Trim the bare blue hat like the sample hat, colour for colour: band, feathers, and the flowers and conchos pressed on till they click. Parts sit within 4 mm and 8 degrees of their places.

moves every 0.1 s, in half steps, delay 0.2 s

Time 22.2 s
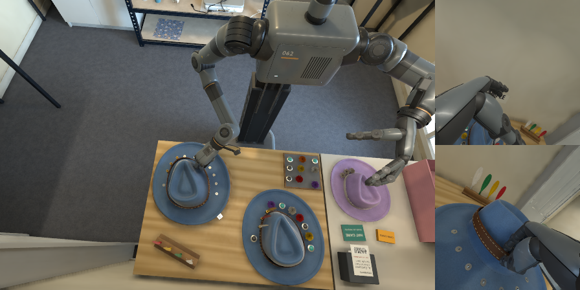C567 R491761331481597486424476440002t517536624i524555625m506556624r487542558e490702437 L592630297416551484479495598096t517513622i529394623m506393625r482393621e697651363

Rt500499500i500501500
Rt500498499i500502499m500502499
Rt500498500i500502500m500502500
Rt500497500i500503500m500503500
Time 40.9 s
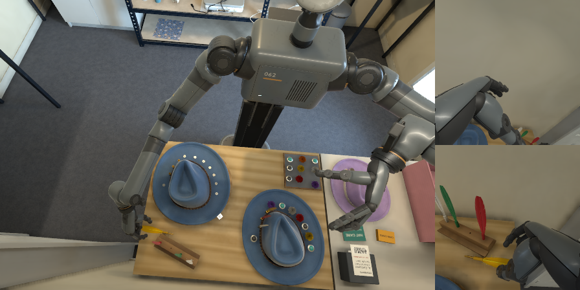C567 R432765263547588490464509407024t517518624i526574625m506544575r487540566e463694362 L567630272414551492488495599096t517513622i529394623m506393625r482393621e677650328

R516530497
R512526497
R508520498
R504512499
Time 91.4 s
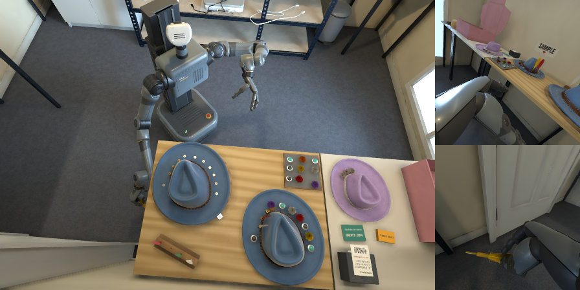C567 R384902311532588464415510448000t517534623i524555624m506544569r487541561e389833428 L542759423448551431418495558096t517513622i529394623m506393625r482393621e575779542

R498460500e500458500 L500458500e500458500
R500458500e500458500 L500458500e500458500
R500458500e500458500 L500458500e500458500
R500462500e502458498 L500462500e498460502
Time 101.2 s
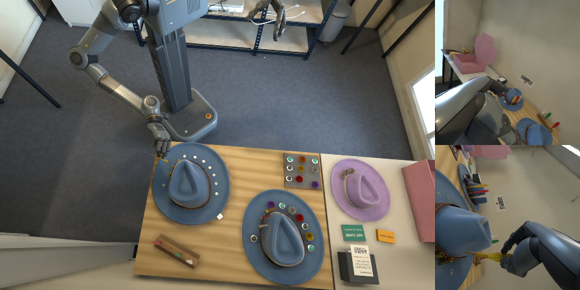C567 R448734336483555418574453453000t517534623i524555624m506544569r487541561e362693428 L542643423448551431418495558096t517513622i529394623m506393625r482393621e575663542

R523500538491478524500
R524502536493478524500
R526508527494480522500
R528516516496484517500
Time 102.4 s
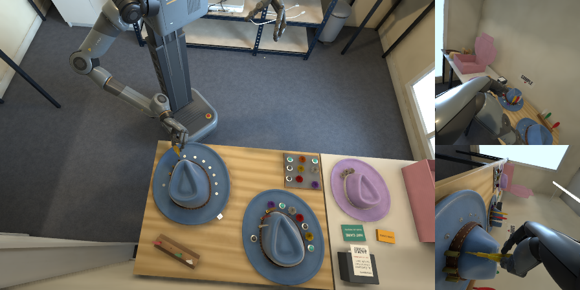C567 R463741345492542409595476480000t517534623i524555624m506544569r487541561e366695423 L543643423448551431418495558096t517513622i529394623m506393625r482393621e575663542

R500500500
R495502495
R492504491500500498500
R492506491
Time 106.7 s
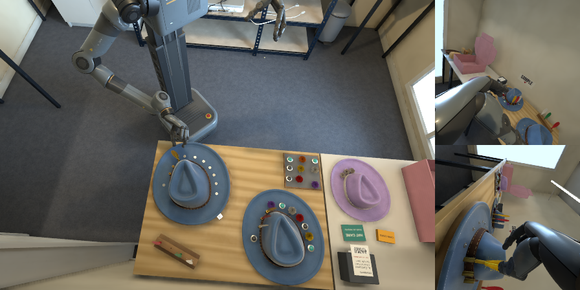C567 R462747356491546412593471476013t516526624i525567625m506543575r487540566e365698429 L542643423448551431418495558096t517513622i529394623m506393625r482393621e575663542

R490450508517522476500
R489450506517524476500e495502513
R490450508517524476500
R490450508517522476500
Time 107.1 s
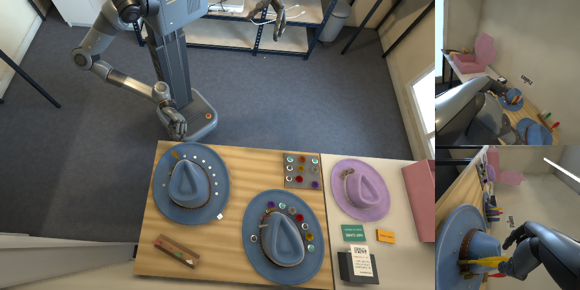C567 R460737358487559420581460457013t516526624i525567625m506543575r487540566e363698433 L542643423448551431418495558096t517513622i529394623m506393625r482393621e575663542

R487450507517522476500
R487452505517524476500
R484456501520524477500t500503500i499496500
R483462496520522477500i500496499e505508505
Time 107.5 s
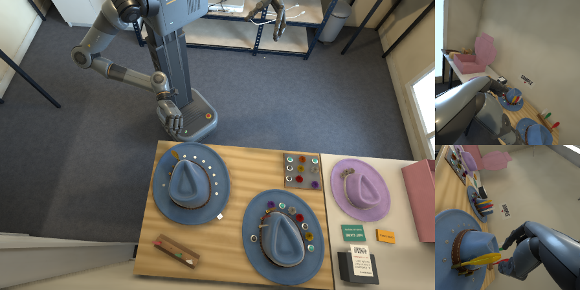C567 R457726360486572432564454438013t516526624i525567625m506543575r487540566e363700437 L542643423448551431418495558096t517513622i529394623m506393625r482393621e575663542

R479468490517522476500t501505499i500494498m500500497r500500498e505508505
R473474481517524476500t500501500i500498500m500501500r500500501
R470480476517524476500t501503499i500496499m500500499r500500499
R470480474517524476500m500500498r500500498
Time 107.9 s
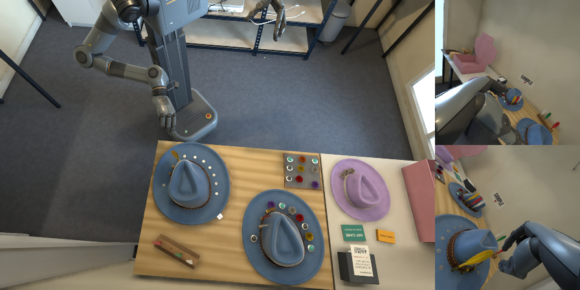C567 R453720359490582444546454424007t517529623i525562624m506544574r487540566e364702438 L542643423448551431418495558096t517513622i529394623m506393625r482393621e575663542

R470482474517522476500t500499500i500501500m500500501r500500501
R470484474517522476500t500502500i500499500m500500499r500501500
R467484472518524478500m500500498r500500498
R467484472518524478500e515510493
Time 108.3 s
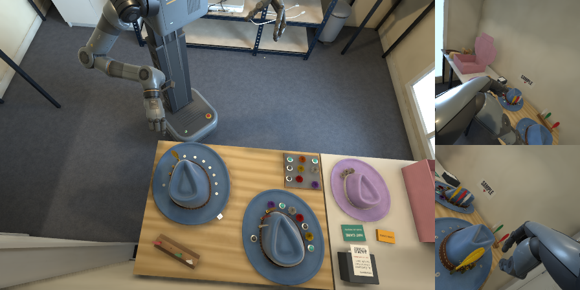C567 R446716353499591459520460411006t517530623i525561624m506544574r487540566e367706440 L542643423448551431418495558096t517513622i529394623m506393625r482393621e575663542

R467484472517522476500t500499501i500502501m500500502r500499501e514510491
R468486474517522476500i500503501r500500503e516512490
R468486474517524476500
R467484472519524475500
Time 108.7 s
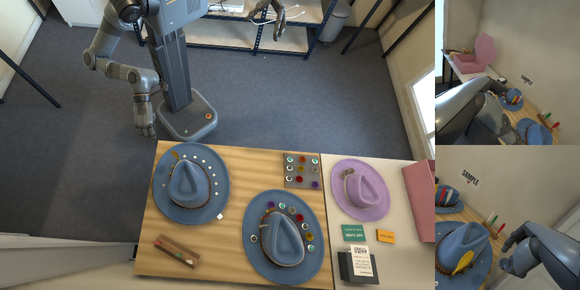C567 R439713348510595472497472404005t517531624i525561625m506544574r487540565e370709439 L542643423448551431418495558096t517513622i529394623m506393625r482393621e575664542

R467484472520522477500
R468486474518522478500
R468486474517522476500
R465486473517524476500
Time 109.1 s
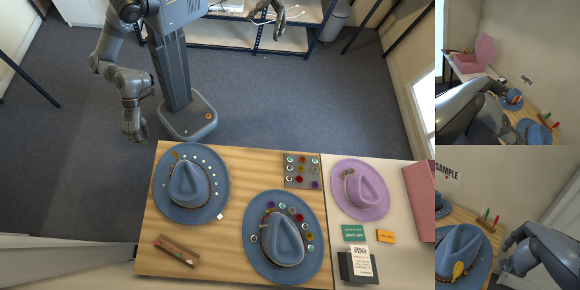C567 R433710342524596483477489403006t517530624i525562625m506544575r487541567e376712435 L542643423448551431418495558096t517513622i529394623m506393625r482393621e575663542

R466486475518524478500
R468486476518522478500
R473488477516520478500
R478490482511514485500
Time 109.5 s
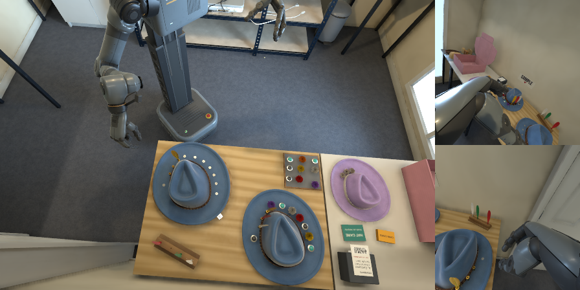C567 R427707337537592490461505408006t517530624i525562625m506544575r487541567e380713431 L542643423448551431418495558096t517513622i529394623m506393625r482393621e575663542

R485494489508510490500
R493496495
hold
hold
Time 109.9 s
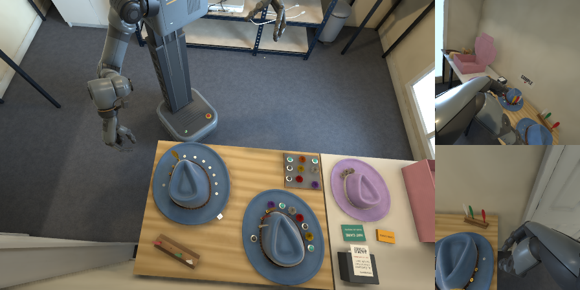C567 R423705334547588493454518413006t517530624i525562625m506544575r487541567e384713427 L542643423448551431418495558096t517513622i529394623m506393625r482393621e575664542

R500500500
B500500501
B503500508
B509500522
R504500499 B516501538
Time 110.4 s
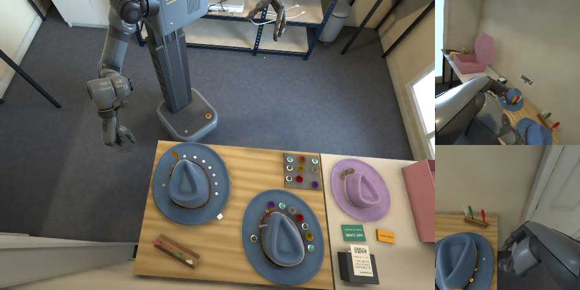C567 R424705334547588493454518413006t517530624i525562625m506544575r487541567e384713426 L543643423449551431418495557096t517513622i529394623m506393625r482393621e575664543

B522501552
R512502497 L512504499 B526501561
B529502566
R502498502 B531502570
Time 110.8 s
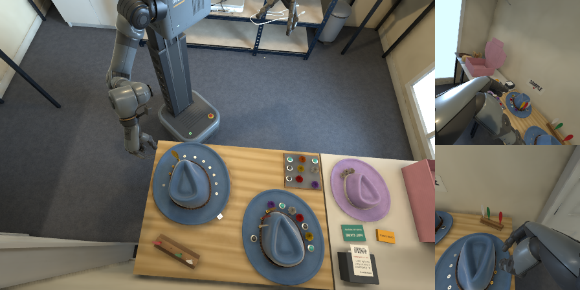C567 R450705326547588499465518408006t517530624i525562625m506544575r487541567e396713416 L557643430458551425412495547096t517513622i529394623m506393625r482393621e575663550

B531502570
R500498502 B528502565
B525502558
B521501547
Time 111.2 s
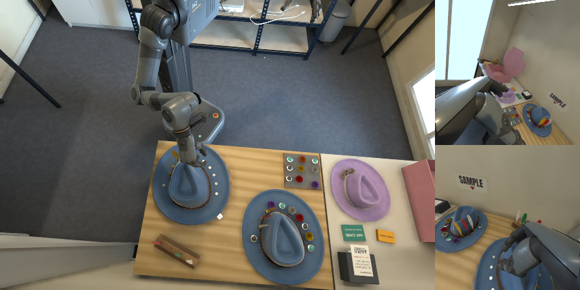C567 R498705321546588509485518403006t517530624i525562625m506544575r487541567e426713397 L581643445474551418404495527096t517513622i529394623m506393625r482393621e573664567

R494498501 B515501533
L494498499 B508500518
R489498498 L491496498 B504500506
L491496498 B508500500
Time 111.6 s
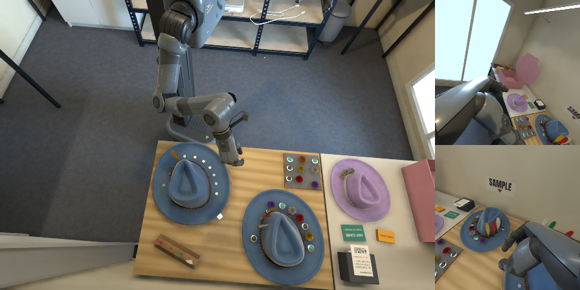C567 R529705324544589515498517402006t517530624i525562625m506544575r487541567e451713388 L595643458485551415401495514096t517513622i529394623m506393625r482393621e568664579

R496500499 B518500499
B529500500
B538500500
B547500500
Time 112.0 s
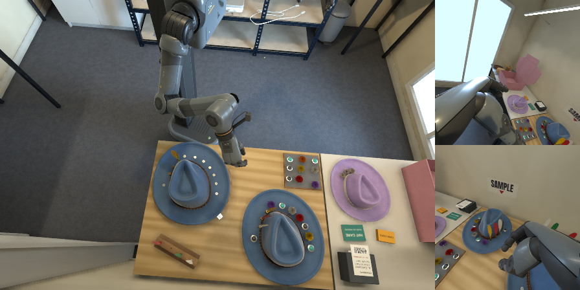C567 R531704322545588515499517402006t517530624i525562625m506544575r487541567e454713387 L597642456486551415401496514096t517513622i529394623m506393625r482393621e572663577

B554500500
B560500500
B563500500
B565500500
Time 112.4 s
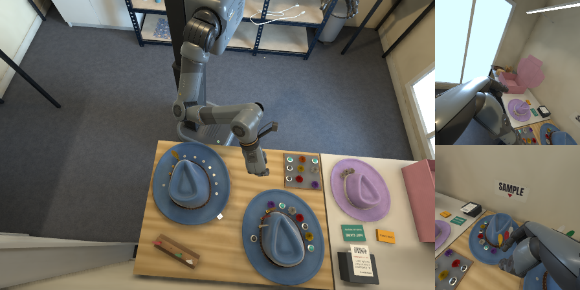C567 R556705312545588515499517402006t517530624i525562625m506544575r487541567e479713376 L622643446486551415401495514096t517513622i529394623m506393625r482393621e596663567

B566500500
B565500500
B561500500
B556500500
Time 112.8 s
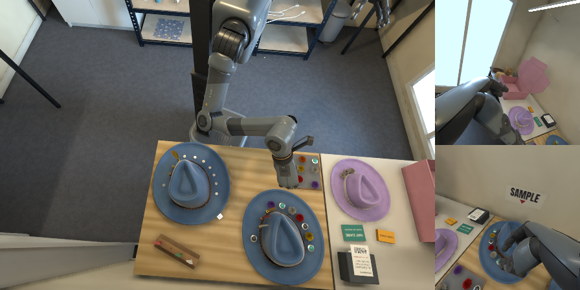C567 R580705302544588515499518402006t517530624i525562625m506544575r487541567e499713368 L646643436486551415401495514096t517513622i529394623m506393625r482393621e616663558

B550500500
B542500500
B533500500
B524500500
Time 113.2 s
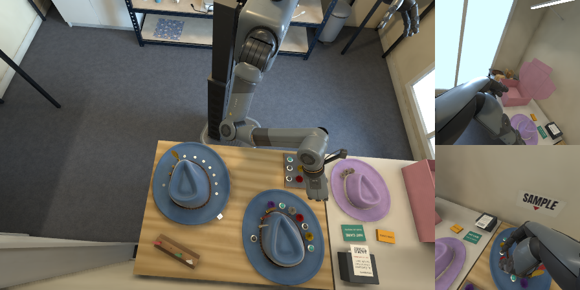C567 R602705292544588515499518402006t517530624i525562625m506544575r487541567e522713358 L668643426485551415401495514096t517513622i529394623m506393625r482393621e639663548

B513500500
B504500498
B501500492
B504500483
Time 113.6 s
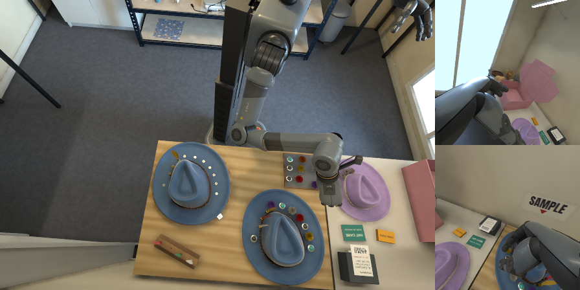C567 R610706288544588515498518402006t517530624i525562625m506544575r487541567e532713353 L676643422485551415401495514096t517513622i529394623m506393625r482393621e650663543

L500500498 B507500472
R503504495 B509500462
L506504490 B511500453
B513500446
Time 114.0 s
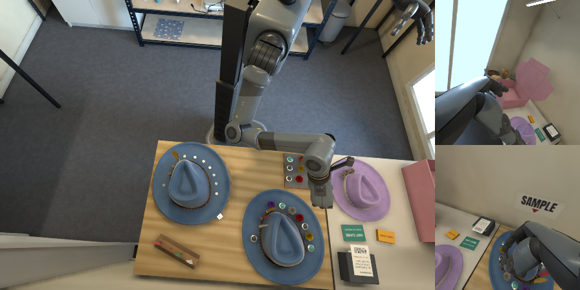C567 R599705284545588511491517402006t517530624i525562625m506544575r487541567e527713354 L675643413479551416402495522096t517513622i529394623m506393625r482393621e659663535

R496500499 B514499439
B516499432
R498500498 B517499427
Re494496499 B518499424
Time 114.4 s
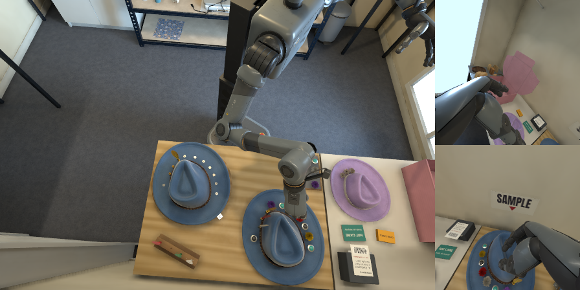C567 R572705276547588503473517405006t517530624i525562625m506544575r487541567e515713358 L670643388464551422408495539096t517513622i529394623m506393625r482393621e677663511

L501500496 B519499421
R498500500 B520499419
B519499418
B519498418
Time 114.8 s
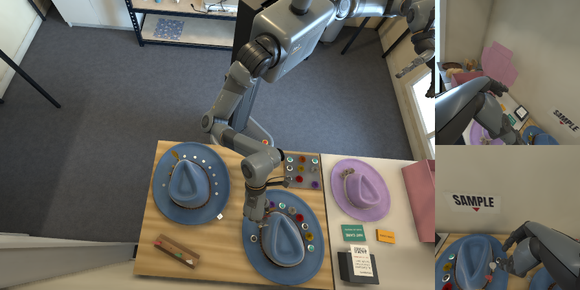C567 R538705271546588492452517414006t517530624i525562625m506544575r487541567e499712365 L659643358447551432419495559096t517513622i529394623m506393625r482393621e694663476

B519498421
B518499425
B516499431
B515499436
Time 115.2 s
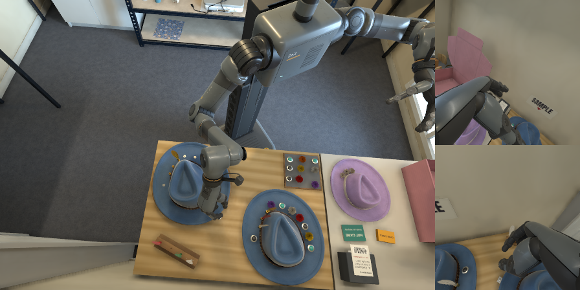C567 R505705276544588483435518426006t517530624i525562625m506544575r487541567e489712374 L642643334434551445434495575096t517513622i529394623m506393625r482393621e701663447

B514499442
B512499450
R502500500 L500500502 B510499459
L503500503 B508499469
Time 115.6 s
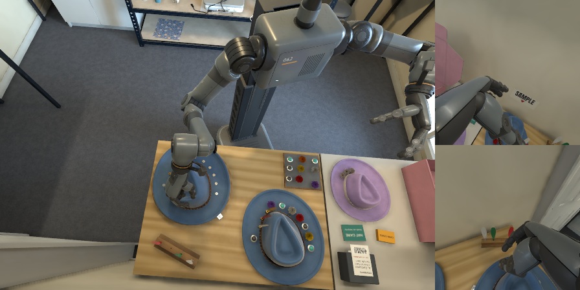C567 R475705286539588474421518441006t517530624i525562625m506544575r487541567e479712387 L622643315424551460451495587096t517513622i529394623m506393625r482393621e702663409

R502498502 B506499478
B504500487
R504498501 L503498503
hold
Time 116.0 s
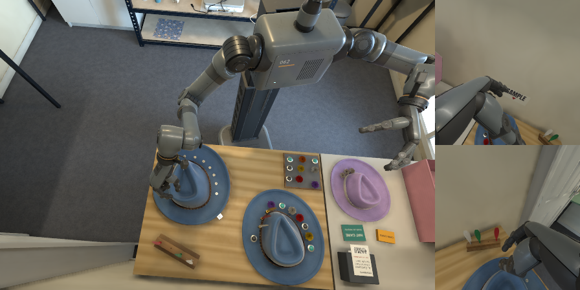C567 R466705291537588471417518447006t517530624i525562625m506544575r487541567e477712392 L614643309421551466457495590096t517513622i529394623m506393625r482393621e701663397

L502500502
hold
hold
hold
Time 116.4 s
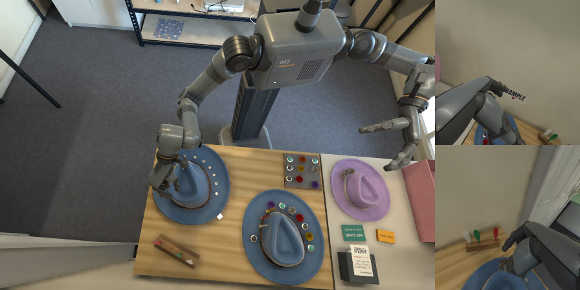C567 R466705291537588471417517447006t517530624i525562625m506544575r487541567e477712391 L614643309421551465457495590096t517513622i529394623m506393625r482393621e701663397

R486512485
R470524468
R457536452
R450544441
R445548436
